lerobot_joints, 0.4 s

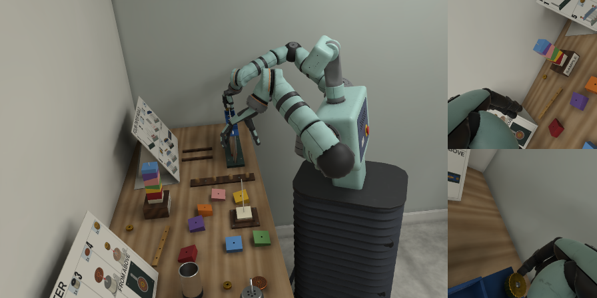R joints 119 59 -103 97 105 -93 126, 584 -197 1049, 0 -1 -100, 83 -55 0, 21, tips 13 16 105, 13 62 105, 5 36 59. L joints 100 137 -42 133 152 -126 86, 247 420 1222, -9 19 -98, -93 -37 1, 81, tips 13 10 103, 18 -89 104, 3 -90 105. Torso joints 224. Base. Camera -175 1335 1748, 41 -78 -47, -90 -42 -9
{"right_j1.pos": 119.1, "right_j2.pos": 58.5, "right_j3.pos": -103.3, "right_j4.pos": 97.3, "right_j5.pos": 104.6, "right_j6.pos": -92.6, "right_j7.pos": 125.5, "right_grip.pos": 26, "right_thumb_x.pos": 13.0, "right_thumb_y.pos": 16.0, "right_thumb_z.pos": 104.6, "right_index_x.pos": 13.1, "right_index_y.pos": 62.4, "right_index_z.pos": 105.4, "right_middle_x.pos": 5.5, "right_middle_y.pos": 36.1, "right_middle_z.pos": 59.2, "left_j1.pos": 100.4, "left_j2.pos": 136.8, "left_j3.pos": -42.2, "left_j4.pos": 132.9, "left_j5.pos": 151.8, "left_j6.pos": -125.6, "left_j7.pos": 85.6, "left_grip.pos": 100, "left_thumb_x.pos": 12.7, "left_thumb_y.pos": 10.3, "left_thumb_z.pos": 103.3, "left_index_x.pos": 17.8, "left_index_y.pos": -89.0, "left_index_z.pos": 104.3, "left_middle_x.pos": 3.4, "left_middle_y.pos": -89.5, "left_middle_z.pos": 105.2, "t1.pos": 224.2, "forward.pos": 0.0, "left.pos": 0.0, "turn_left.pos": 0.0}

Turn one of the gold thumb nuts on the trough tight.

{"right_j1.pos": 106.1, "right_j2.pos": 71.1, "right_j3.pos": -88.7, "right_j4.pos": 100.2, "right_j5.pos": 99.8, "right_j6.pos": -64.1, "right_j7.pos": 61.0, "right_grip.pos": 27, "right_thumb_x.pos": 13.3, "right_thumb_y.pos": 15.9, "right_thumb_z.pos": 104.6, "right_index_x.pos": 13.1, "right_index_y.pos": 62.0, "right_index_z.pos": 105.4, "right_middle_x.pos": 5.5, "right_middle_y.pos": 36.2, "right_middle_z.pos": 61.8, "left_j1.pos": 100.4, "left_j2.pos": 136.7, "left_j3.pos": -42.3, "left_j4.pos": 132.9, "left_j5.pos": 151.6, "left_j6.pos": -125.6, "left_j7.pos": 85.6, "left_grip.pos": 100, "left_thumb_x.pos": 12.7, "left_thumb_y.pos": 10.3, "left_thumb_z.pos": 103.3, "left_index_x.pos": 17.8, "left_index_y.pos": -89.0, "left_index_z.pos": 104.3, "left_middle_x.pos": 3.4, "left_middle_y.pos": -89.5, "left_middle_z.pos": 105.3, "t1.pos": 224.4, "forward.pos": 0.0, "left.pos": 0.0, "turn_left.pos": 0.0}
